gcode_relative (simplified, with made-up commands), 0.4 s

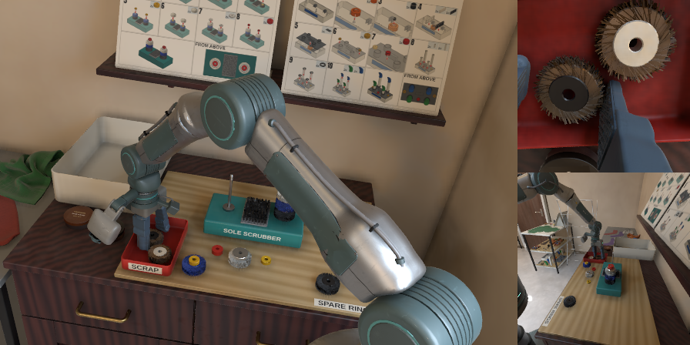R 507 475 30, 1 0 -100, -90 44 -1, 62. Camera -409 270 855, 84 -5 -54, 1 -99 11

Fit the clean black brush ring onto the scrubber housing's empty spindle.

G91 G1 X-1.0 Y0.5 Z0.8 A0.0 B0.0 C0.0 S71.3
